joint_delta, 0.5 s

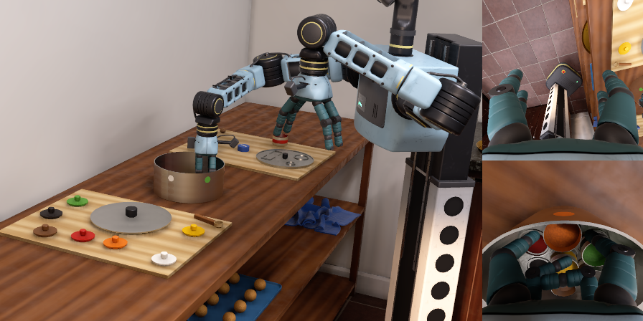R joints 77 40 -91 87 80 -79 -34, 516 -191 819, 0 0 -100, 15 99 0, 64, tips 19 -41 131, 19 40 131, -19 -19 83, -19 7 117. L joints 124 74 -97 107 -72 112 -15, 401 349 1107, -1 0 -100, 63 -78 0, 112, tips 19 66 131, 19 -66 131, -19 -66 131, -19 66 131. Torso joints 665. Base. Camera 899 1820 1536, -22 -93 -30, -97 21 6

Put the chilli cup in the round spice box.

R521510513520513471505497t500502500i500499500m500498502r500504498 L500500500500500500500500 B500500500
